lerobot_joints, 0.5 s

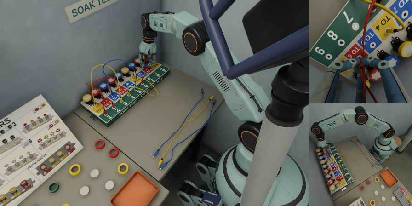R joints 17 44 55 12 68 -37, 620 -160 65, 8 12 -99, 96 26 11, 5, tips 0 -10 146, 9 5 144, -9 5 146. Torso joints 168. Base. Camera -1 489 781, 43 -49 -76, -77 -64 -3
{"j1.pos": 17.4, "j2.pos": 44.4, "j3.pos": 55.3, "j4.pos": 11.9, "j5.pos": 67.9, "j6.pos": -36.6, "grip.pos": 3, "thumb_x.pos": 0.0, "thumb_y.pos": -10.1, "thumb_z.pos": 145.7, "index_x.pos": 9.4, "index_y.pos": 5.2, "index_z.pos": 144.4, "middle_x.pos": -8.8, "middle_y.pos": 5.4, "middle_z.pos": 145.8, "t1.pos": 168.4, "forward.pos": 0.0, "left.pos": 0.0, "turn_left.pos": 0.0}

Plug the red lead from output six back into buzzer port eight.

{"j1.pos": 16.3, "j2.pos": 42.1, "j3.pos": 59.2, "j4.pos": 9.4, "j5.pos": 63.8, "j6.pos": -35.2, "grip.pos": 8, "thumb_x.pos": 0.0, "thumb_y.pos": 9.5, "thumb_z.pos": 133.9, "index_x.pos": -12.3, "index_y.pos": -6.9, "index_z.pos": 128.8, "middle_x.pos": 16.4, "middle_y.pos": -9.6, "middle_z.pos": 126.9, "t1.pos": 168.6, "forward.pos": 0.0, "left.pos": 0.0, "turn_left.pos": 0.0}
